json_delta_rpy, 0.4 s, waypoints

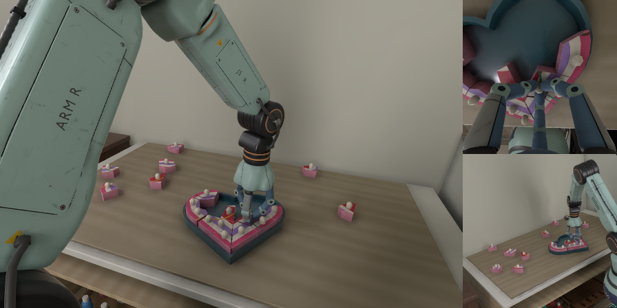R 2 -472 54, 4 1 -100, -97 23 -4, 8, tips 0 -13 144, 10 5 143, -11 5 143. Base. Camera -280 -14 452, 55 -73 -40, -79 -61 2

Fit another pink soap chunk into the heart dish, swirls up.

{"arm": {"position": {"x": -0.1, "y": 0.0, "z": -0.5}, "rotation": {"roll": 0.1, "pitch": 0.1, "yaw": 0.0}, "grip": 0.20, "thumb": {"thumb_x": 0.0, "thumb_y": -13.4, "thumb_z": 1.7}, "index": {"index_x": 12.3, "index_y": 7.7, "index_z": 1.6}, "middle": {"middle_x": -11.4, "middle_y": 6.7, "middle_z": 1.7}}}
